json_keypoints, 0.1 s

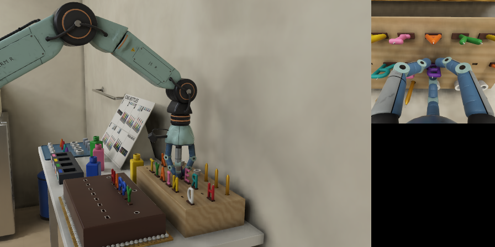R 608 33 97, -1 0 -100, 49 87 0, 12, tips 0 -14 147, 12 7 147, -12 7 146. Base. Camera 175 -924 433, 42 89 -17, 91 -42 2
{"arm": {"points": [609.1, 33.0, 217.1, 600.0, 19.6, 97.2, 615.5, 47.2, 97.1], "thumb": [0.0, -13.5, 146.6], "index": [11.9, 6.7, 146.7], "middle": [-12.4, 7.0, 146.5]}, "base": [0.0, 0.0, 0.000]}

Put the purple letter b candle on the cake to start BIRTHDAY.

{"arm": {"points": [609.1, 32.9, 217.1, 601.9, 23.1, 97.2, 613.5, 43.6, 97.1], "thumb": [0.0, -9.4, 144.6], "index": [7.4, 4.2, 144.2], "middle": [-7.9, 4.5, 144.0]}, "base": [0.0, -0.1, 0.000]}
